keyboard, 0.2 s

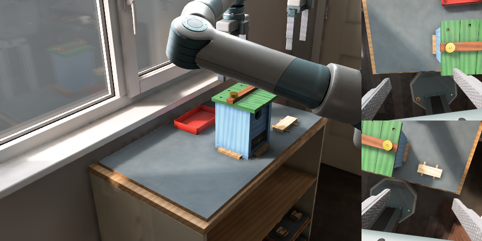R 412 418 1425, 0 100 0, 57 0 82, 128. L 146 432 1181, 0 100 0, 57 0 82, 128. Base. Camera 816, -2 45 89, 100 4 0

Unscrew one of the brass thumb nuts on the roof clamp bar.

R> d2 r1 s1 L> d2 r1 s1 B -1 0 0.1
